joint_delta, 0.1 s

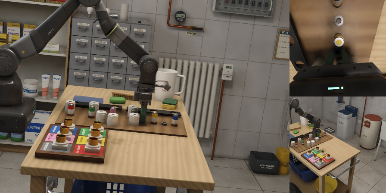R joints -1 53 73 0 53 1, 636 -51 875, 0 0 -100, 0 -100 0, 23. Torso joints 476. Base. Camera 502 -1957 1447, 7 97 -24, 99 -4 10

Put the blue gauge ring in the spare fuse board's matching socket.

R500493499500508500494
